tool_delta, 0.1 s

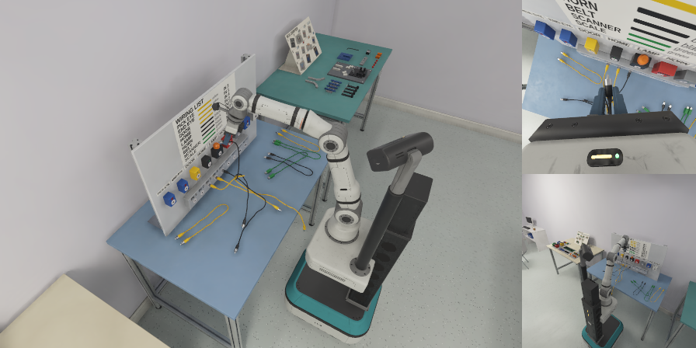R -149 874 1036, -35 94 4, 11 0 99, 13. Base. Camera 1254, 0 72 69, 100 0 0

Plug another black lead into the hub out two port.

R521508453493505518487 B500500500
